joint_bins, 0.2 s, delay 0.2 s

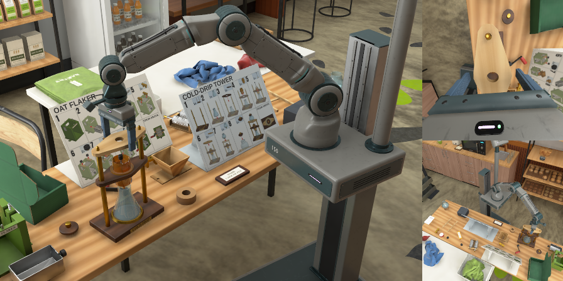R joints 20 45 3 68 -2 67 -34, 661 -201 301, 1 0 -100, 29 -96 0, 104. Torso joints 609. Base. Camera 1141 1081 1119, -45 -72 -52, -85 53 0

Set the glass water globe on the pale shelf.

130 115 126 134 130 134 134 242 128 128 128 128
